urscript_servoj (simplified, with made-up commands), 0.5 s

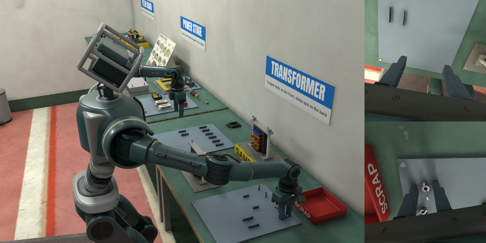R joints 80 42 -97 49 -86 74 -95, 580 -405 821, 1 1 -100, -98 -21 -1, 27. L joints 102 66 -95 114 -83 94 48, 407 296 997, 0 0 -100, 0 -100 0, 67. Torso joints 379. Base. Camera -149 -1358 1776, 29 85 -43, 94 -34 -4
right: servoj([1.3908, 0.7342, -1.6911, 0.8564, -1.5089, 1.2953, -1.6569])
right: rq_move(191)
left: servoj([1.7820, 1.1538, -1.6546, 1.9876, -1.4476, 1.6371, 0.8297])
left: rq_move(99)
set_torso([0.379])
set_base([0.000, 0.000, 0.0000])

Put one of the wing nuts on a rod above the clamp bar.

right: servoj([1.3916, 0.7318, -1.6932, 0.8550, -1.5114, 1.2985, -1.6492])
right: rq_move(254)
